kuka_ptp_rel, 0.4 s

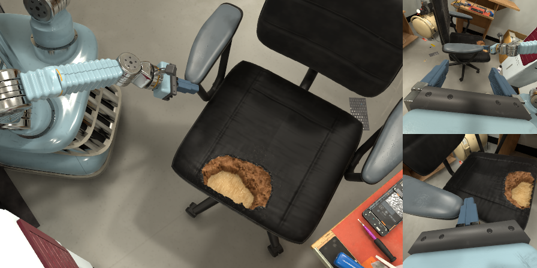R joints -7 14 19 121 75 -26 96, 584 -74 657, 81 15 -56, 18 -98 -1, 0. L joints -13 -39 -13 113 16 57 132, 339 272 876, 71 -55 -44, -59 -80 5, 94. Torso joints 172. Camera 656 -703 1876, -2 37 -93, 99 13 3

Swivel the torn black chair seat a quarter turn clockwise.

R: PTP_REL {A1 -7.69, A2 10.46, A3 1.61, A4 -9.90, A5 4.99, A6 -13.06, A7 0.62}
R: GRIP(0.1)
L: PTP_REL {A1 0.02, A2 -0.01, A3 0.05, A4 0.01, A5 -0.01, A6 0.00, A7 0.03}
